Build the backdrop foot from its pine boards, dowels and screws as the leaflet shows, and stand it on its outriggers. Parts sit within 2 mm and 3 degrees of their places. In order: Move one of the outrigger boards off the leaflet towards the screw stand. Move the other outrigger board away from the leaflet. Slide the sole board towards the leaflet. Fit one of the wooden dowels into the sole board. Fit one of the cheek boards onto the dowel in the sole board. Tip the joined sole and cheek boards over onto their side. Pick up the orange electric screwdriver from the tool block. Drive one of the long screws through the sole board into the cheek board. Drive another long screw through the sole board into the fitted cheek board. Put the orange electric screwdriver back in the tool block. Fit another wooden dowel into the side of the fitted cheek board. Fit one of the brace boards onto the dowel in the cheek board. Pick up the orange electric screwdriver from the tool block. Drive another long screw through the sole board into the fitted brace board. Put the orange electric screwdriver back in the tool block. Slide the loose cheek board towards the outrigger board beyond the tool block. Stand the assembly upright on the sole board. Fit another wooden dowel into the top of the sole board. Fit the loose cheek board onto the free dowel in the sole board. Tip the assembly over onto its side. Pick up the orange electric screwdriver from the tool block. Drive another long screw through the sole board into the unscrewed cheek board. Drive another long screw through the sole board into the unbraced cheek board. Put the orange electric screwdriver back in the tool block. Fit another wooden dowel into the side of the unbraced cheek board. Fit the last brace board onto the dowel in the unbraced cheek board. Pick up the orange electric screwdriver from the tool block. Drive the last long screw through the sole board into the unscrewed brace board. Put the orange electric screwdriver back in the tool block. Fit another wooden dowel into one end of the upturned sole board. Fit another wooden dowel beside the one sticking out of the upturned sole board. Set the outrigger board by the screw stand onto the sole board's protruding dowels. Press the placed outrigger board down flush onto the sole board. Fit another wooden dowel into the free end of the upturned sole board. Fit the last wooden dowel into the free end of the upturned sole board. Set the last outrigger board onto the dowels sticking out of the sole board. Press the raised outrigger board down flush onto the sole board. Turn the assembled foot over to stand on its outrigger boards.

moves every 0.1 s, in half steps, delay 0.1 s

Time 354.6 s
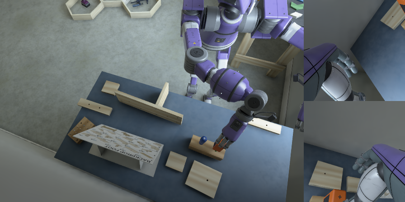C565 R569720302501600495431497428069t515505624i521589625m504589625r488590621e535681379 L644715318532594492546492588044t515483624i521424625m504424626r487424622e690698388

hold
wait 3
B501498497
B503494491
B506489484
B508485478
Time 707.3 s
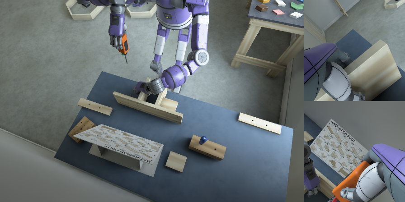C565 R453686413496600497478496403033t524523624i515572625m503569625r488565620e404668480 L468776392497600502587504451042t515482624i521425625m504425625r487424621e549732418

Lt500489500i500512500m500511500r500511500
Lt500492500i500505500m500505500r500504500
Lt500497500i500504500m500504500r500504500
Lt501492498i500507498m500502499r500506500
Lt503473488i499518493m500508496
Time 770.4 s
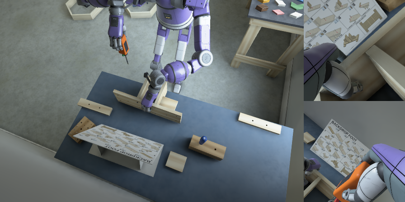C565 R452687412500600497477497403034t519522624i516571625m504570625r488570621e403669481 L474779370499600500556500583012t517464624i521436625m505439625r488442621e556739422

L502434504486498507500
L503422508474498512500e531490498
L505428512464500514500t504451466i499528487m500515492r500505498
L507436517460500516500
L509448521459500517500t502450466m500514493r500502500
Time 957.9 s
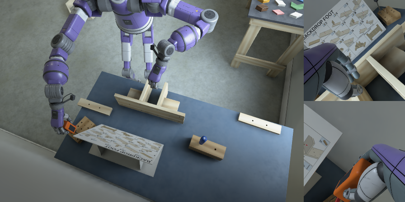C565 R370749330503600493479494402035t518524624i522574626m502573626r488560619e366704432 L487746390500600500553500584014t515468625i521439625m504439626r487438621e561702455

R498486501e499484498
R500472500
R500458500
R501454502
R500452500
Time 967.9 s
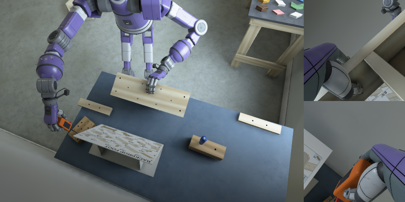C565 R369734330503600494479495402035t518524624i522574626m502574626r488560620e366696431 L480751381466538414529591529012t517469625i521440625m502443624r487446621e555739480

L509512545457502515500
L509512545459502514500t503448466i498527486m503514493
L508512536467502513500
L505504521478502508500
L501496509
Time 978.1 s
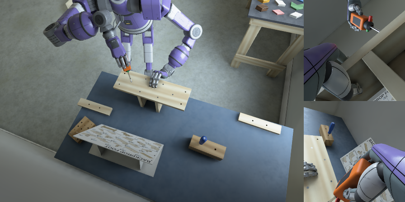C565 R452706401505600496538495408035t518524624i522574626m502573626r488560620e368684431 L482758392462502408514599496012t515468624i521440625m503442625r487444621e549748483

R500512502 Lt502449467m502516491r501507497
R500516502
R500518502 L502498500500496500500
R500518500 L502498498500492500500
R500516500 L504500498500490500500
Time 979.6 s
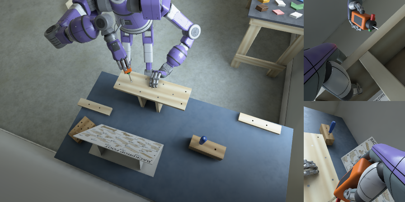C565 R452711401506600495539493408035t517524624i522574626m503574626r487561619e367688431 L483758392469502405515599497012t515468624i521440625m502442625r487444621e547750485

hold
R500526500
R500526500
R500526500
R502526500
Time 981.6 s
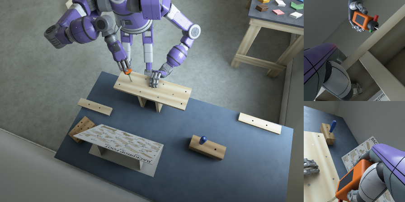C565 R452713401506600495539493408035t510524623i523572625m503576626r487565620e367688431 L483758392469502405515599497012t515468624i521440625m502442625r487444621e547749485

R500526500
hold
R500528500
hold
R502528500 Lt503449467m503517490r501508496
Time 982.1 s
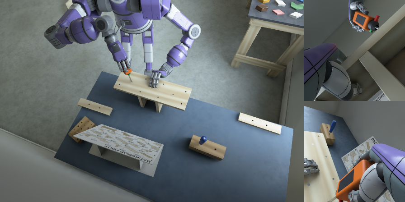C565 R452713401506600495539493408035t508524623i523572625m504576626r487566621e367689431 L483758392469502405515599497012t515468624i521440625m502442625r487444621e547749485

Rr501490498
hold
R500528500
Rr502491498
R500528500
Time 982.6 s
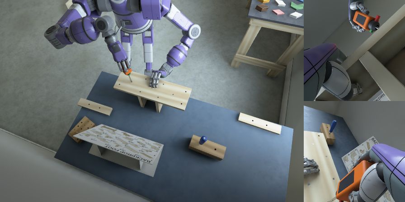C565 R452714401506600495540493408035t506523623i523570625m504576626r486564621e367689431 L483758392469502405515599497012t515468624i521440625m502442625r487444621e547749485

Rr502491497
R500528500
hold
R502528500
R502530500
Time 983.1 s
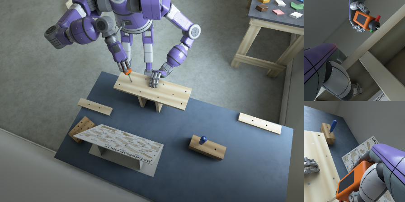C565 R452714401506600495540493409035t506523623i523569625m504575626r486563620e367689431 L483758392469502405515599497012t515468624i521440625m502442625r487444621e547749485

hold
hold
hold
R500528500
hold
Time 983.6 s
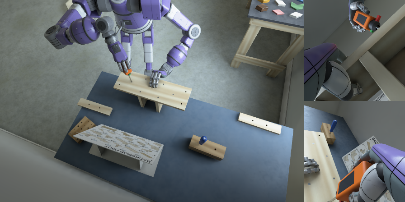C565 R452714401506600495540493409034t506522623i523569625m504575626r486563620e367689431 L483758392469502405515599497012t515468624i521440625m502442625r487444621e547749484

hold
hold
R500528500
R500530500
hold
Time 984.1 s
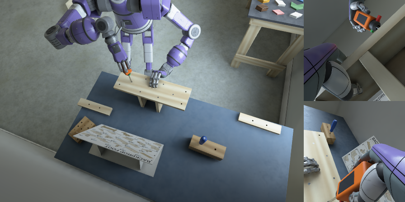C565 R452715401506600495540493409034t505522623i523569625m504575626r486563620e366690431 L483758392469502405515599497012t515468624i521440625m502442625r487444621e547749485

R502532500
R502532500
R500534500
hold
hold
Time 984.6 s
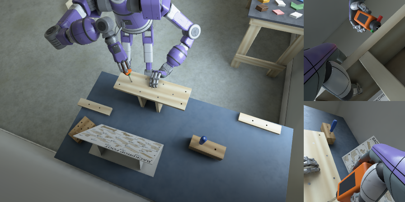C565 R452715401506600494540493409034t501521622i523566624m504574625r486564620e366690431 L483758392469502405515599497012t515468624i521440625m502442625r487444621e547749484

R502532500
hold
hold
hold
hold
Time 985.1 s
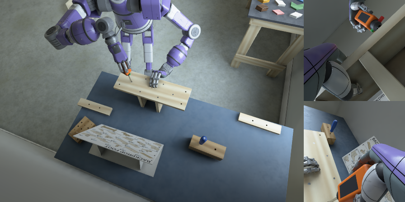C565 R452716401506600494540492409032t496521621i522563623m505574625r485565621e366690431 L483758392469502405515599497012t515468624i521440625m502442625r487444621e547749484

hold
R500532500
R500534500
hold
hold
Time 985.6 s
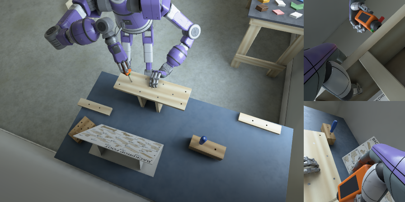C565 R452716400506600494541492409032t495521621i522563623m505573625r485565621e366690431 L483758392469502405515599497012t515468624i521440625m502442625r487444621e547749484

hold
hold
R500528502
R500522502
R500510502 L504500498500504500500
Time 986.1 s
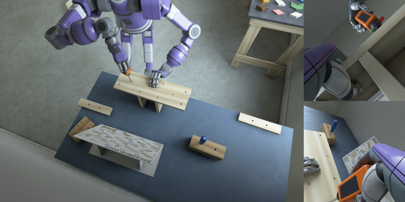C565 R452716401506600494541492409032t494521621i522562623m505573625r485565621e366690431 L483758392469502405515599497012t515468624i521440625m502442625r487444621e547749484

R500496502 L502498500500512500500
R500480500 L502498500500510500500
R500468500 L500498502500506500500
R500460500
R500462502 L498498502498502500500
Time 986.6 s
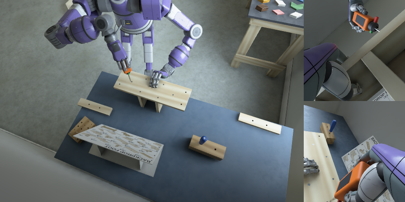C565 R452710401505600496539495408035t514519624i522569625m503570625r487557619e367688431 L483758392463502407515599497012t515468624i521440625m502443625r487445621e549747483

R500470502
R500482502
R500490500
hold
hold
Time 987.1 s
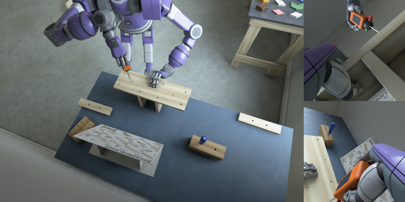C565 R452705401505600497539495408035t516519624i522569625m503570625r487556619e369684431 L482758392462502407515599496012t515468624i521440625m502443625r487445620e549747483

hold
hold
R500500502
hold
R498500502
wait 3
L500500500500500500500t499470488i499514494m502509496r500503499
Lt500501500i500501500m500501500r500501500
Li500499500m500499500r500499500
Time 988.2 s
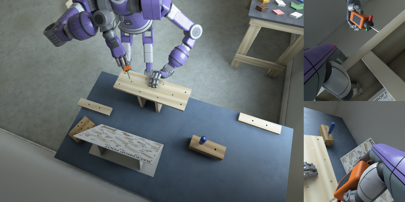C565 R452705401505600496539495408035t516519624i522569625m503570625r487556619e368684431 L482758392462502407515599496013t515469624i521440625m502442625r487445621e549747483

Lt500501500i500498500m499498500r500498500
Lt500500499i500498500m500498500r500497500
Lt500501499i500497500m500497500r500497500
L500502502t499507499i500491500m500491500r500490500
Lt499512500i500486501m501486500r500488501
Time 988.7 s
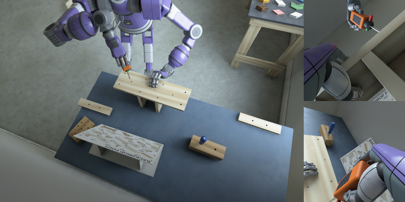C565 R452705401505600497539495408035t516519624i522569625m503570625r487556619e368684431 L482758392462502407515599496020t516473624i521436625m502439625r487441621e549747482

Li500486500m501486500r501487501
Lt500505500i500493500m502491500r500489501
Li500499500r500493500
hold
hold
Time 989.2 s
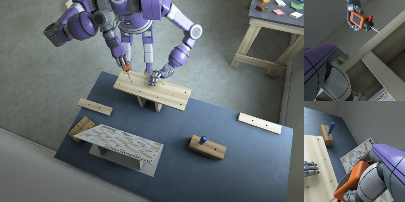C565 R452705401505600497539495408035t516519624i522569625m503570625r487556619e368684431 L482758392462502407515599496045t515483624i521423625m504423625r487424622e549747483

hold
L502500504
L505500514
L513498531
L520498550
L524498562
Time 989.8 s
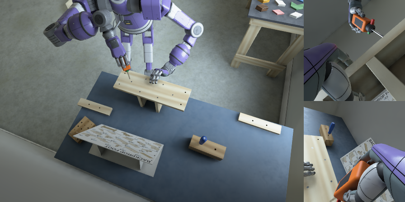C565 R452705401505600497539495408035t516519624i522569625m503570625r487556619e368684431 L484758397462502407515599496045t515483624i521424625m504423625r487424622e551746484

L526498565
L523498556
L517500538
L508500521
hold
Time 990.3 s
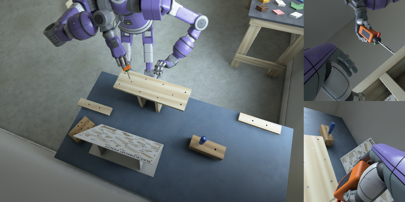C565 R452705401505600497539495408035t516519624i522569625m503570625r487556619e368684431 L490758411462502407515599496045t515483624i521424625m504423625r487424622e558736491

L500500502
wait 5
L500500498
hold
hold
hold
L503492514e505492511
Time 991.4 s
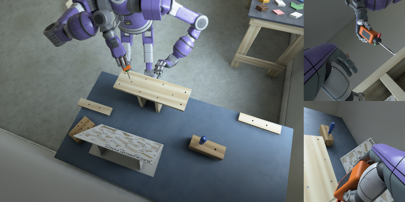C565 R452705401505600497539495408035t516519624i522569625m503570625r487556619e368684431 L490758411462502407515599496045t515483624i521424625m504423625r487424622e558736491

Re498492502 L505482533
L507468555
L508458571
L509452579
L509454575
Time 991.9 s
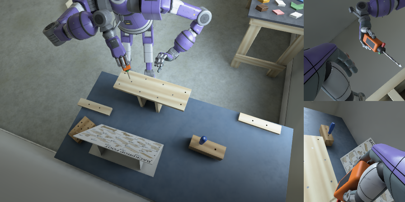C565 R452705401505600496539495408035t516519624i522569625m503570625r487556619e368683431 L492751423462502407515599496045t515483624i521424625m504423625r487424622e563727494

L509464559
L505476537
L502488518
hold
hold
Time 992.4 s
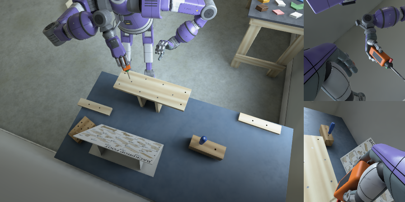C565 R452705401505600497539495408035t516519624i522569625m503570625r487556619e368683431 L494743436462502407515599496045t515483624i521424625m504423625r487424622e567714491

hold
R500484500
R500468500
R502448502
R502436502
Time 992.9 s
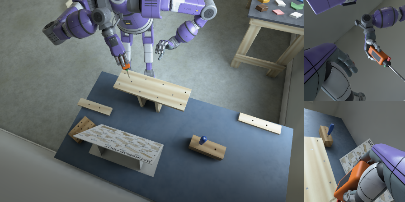C565 R452701401505600497539495408035t516519624i522569625m503570625r487556619e369682431 L494743436462502407515599496045t515483624i521424625m504423625r487424622e567714491

R500444500
R500460500
R500482500
R500492500
hold
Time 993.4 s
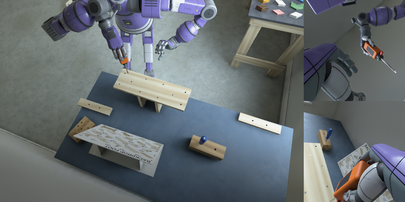C565 R452690401505600497539495408035t516520624i522569625m503570625r487556619e371675432 L494743436462502407515599496045t515483624i521424625m504423625r487424622e567714491

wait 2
B501502500
B501504500
B502506500
B503509500
B504512500
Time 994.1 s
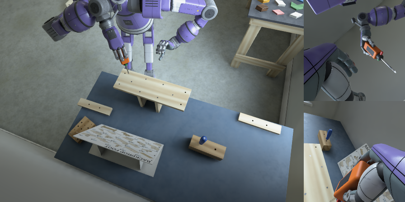C565 R453690400505600496539495408035t516520624i522569625m503570625r487556619e373675431 L495743435462502407515599496045t515483624i521424625m504423625r487424622e569714490

B505515500
B506517500
B506519500
B507521500
B508524500
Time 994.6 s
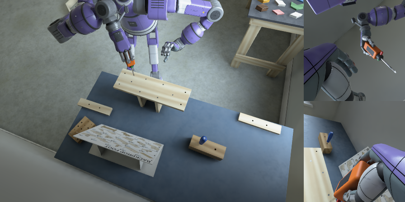C565 R462690396505600497539495408035t516520624i522569625m503570625r487556619e383675426 L504743431462502407515599496045t515483624i521424625m504423625r487424622e579714485

B509526500
B509528500
B510530500
B510531500
B511532500
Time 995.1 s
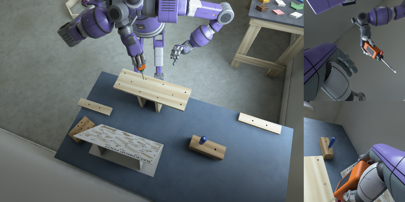C565 R477690389505600496539495408035t516520624i522569625m503570625r487556619e398675419 L519743424462502407515599496045t515483624i521424625m504423625r487424622e594714478

B512534500
B512535500
B512536500
B512537500
B512538500
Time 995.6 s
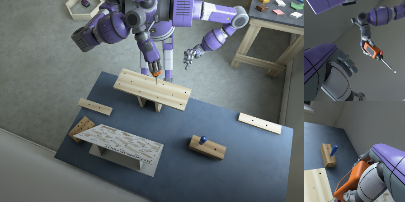C565 R495690379505600496539495408035t516520624i522569625m503570625r487556619e417675410 L537743415462502407515599496045t515483624i521424625m504423625r487424622e613714469

B513539500
B513540500
B513539501
R498498502 B513539501
B513538500
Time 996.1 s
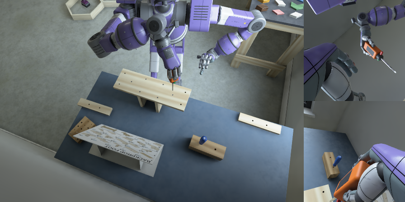C565 R516690369505600496539495408035t516520624i522569625m503570625r487556619e437675399 L558743405462502407515599496045t515483624i521424625m504423625r487424622e633714459

B513539500
B513538500
B512537500
B512537500
B512536500
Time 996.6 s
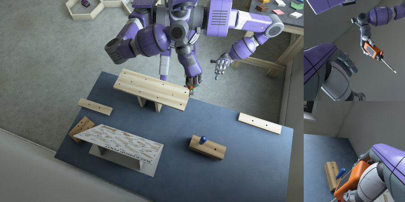C565 R536690360505600497539495408035t516520624i522569625m503570625r487556619e457675390 L578743395462502407515599496045t515483624i521424625m504423625r487424622e653714449

B512534500
B511532500
B510531500
B510530500
B509527500
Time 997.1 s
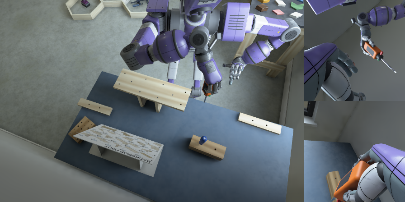C565 R551690352505600497539495408035t516520624i522569625m503570625r487556619e471675383 L593743387462502407515599496045t515483624i521424625m504423625r487424622e667714442

B508525500
B508523500
B507521500
B506518500
B505516500
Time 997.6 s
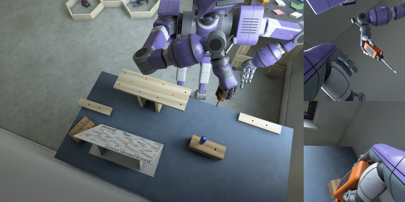C565 R565690346505600497539495408035t516520624i522569625m503570625r487556619e484675377 L607743381462502407515599496045t515483624i521424625m504423625r487424622e680714436

B505514500
B504512500
B503509500
B502506500
B501503500
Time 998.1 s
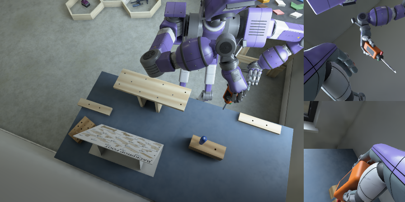C565 R572690342505600497539495408035t516520624i522569625m503570625r487556619e491675373 L614743377462502407515599496045t515483624i521424625m504423625r487424622e687714432

hold
hold
hold
hold
R499508490500506500500
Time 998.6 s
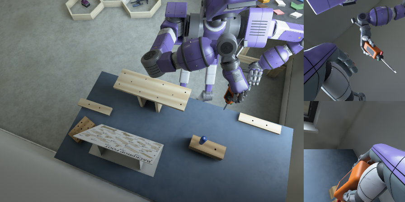C565 R572690342505600497539495408035t516520624i522569625m503570625r487556619e492675373 L614743377462502407515599496045t515483624i521424625m504423625r487424622e688714432

R498522476500514500500
R496542459502524500500
R493558443502534498500
R492564435500538498500
R492568431500540500500
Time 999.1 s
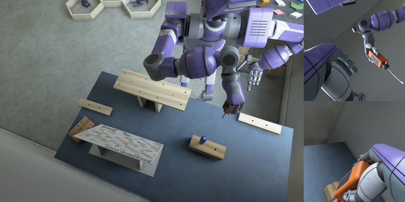C565 R571701331505600497518496402035t516520624i522569625m503570625r487556619e493679371 L614743377462502407515599496045t515483624i521424625m504423625r487424622e688714432

R492570431500542500500
R494570433500542498500
R492570433500542498500e535528489
R492568433500540500500e543524490
R494566439500536500500e543526492
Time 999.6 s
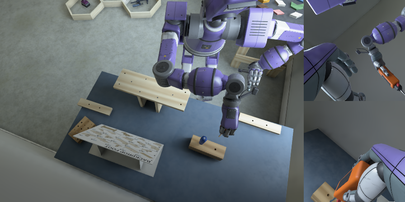C565 R569721312504600496479497402035t516520624i522569625m503570625r487556619e502688368 L614743377462502407515599496045t515483624i521424625m504423625r487424622e688714432

R495564447500532498500e541528494
R497556466500522500500e526528498
R499546484500510500500e514522499
R499534494
R500520498
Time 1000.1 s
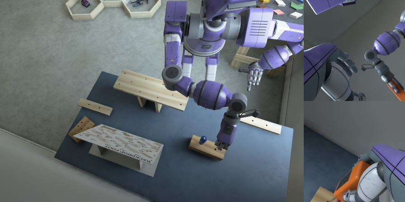C565 R568738302504600496459498409035t516520624i522569625m503570625r487556619e511696366 L614743377462502407515599496045t515483624i521424625m504423625r487424622e688714432

hold
hold
hold
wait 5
R498500500
R498502500500498500500
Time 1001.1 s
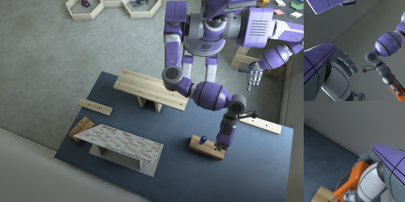C565 R568739302504600496459498409035t516520624i522569625m503570625r487556619e511696366 L614743377462502407515599496045t515483624i521424625m504423625r487424622e688714432

R500508500
R500512500500498500500
R500516500500498500500
R500516500
R500512500
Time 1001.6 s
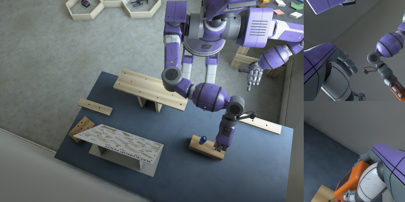C565 R568743302504600496461498408035t516520624i522569625m503570625r487556619e510699367 L614743377462502407515599496045t515483624i521424625m504423625r487424622e688714432

R500508500
hold
hold
hold
R500502500
R500510500
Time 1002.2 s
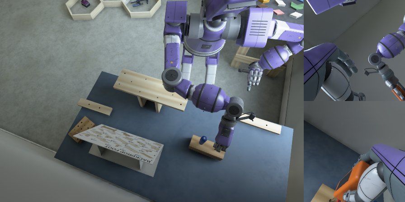C565 R568744302504600496461498408035t516520624i522569625m503570625r487556619e510700367 L614743377462502407515599496045t515483624i521424625m504423625r487424622e688714432

R500522502
R500532502
R498538500
R498536500
R500530500e500510502
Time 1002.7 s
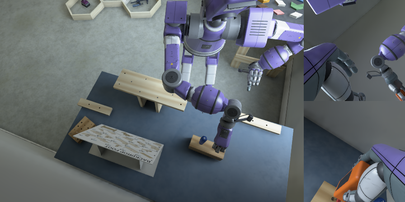C565 R567751302504600496461498408035t516520624i522569625m503570625r487556619e510704367 L614743377462502407515599496045t515483624i521424625m504423625r487424622e688714432

R500522500
R500512500
R500508502
hold
hold
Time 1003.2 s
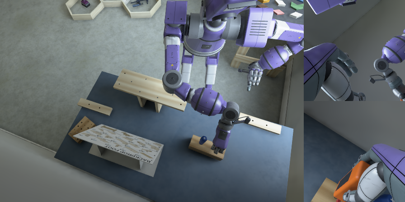C565 R567757302504600496461498408035t516520624i522570625m503570625r487556619e510706367 L614743377462502407515599496045t515483624i521424625m504423625r487424622e688714433

hold
R500500500t505547480i498472489m501484494
Rt501521495i499488497m501493498r500499500
Rt500499500i501500500m501500500r500501500
Ri501500500m500501500r500502500
Rt499498500i500501500m500501500r500503500
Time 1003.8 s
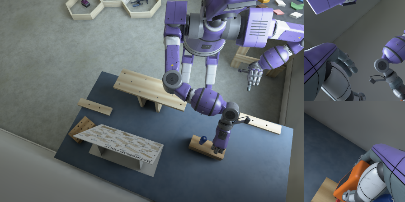C565 R567758302504600496461498408037t518519624i522571625m503571625r487556619e510706367 L614743377462502407515599496045t515483624i521424625m504423625r487424622e688714433

Rt499499500i500501500m500502500r500503500
Rt499497499i500504500m500504500r500506501
Rt499492499i500510500m500510500r499521502
Rt499490500i500515500m501514500r500525502
Rt499489500i499516500m501515500r501520502
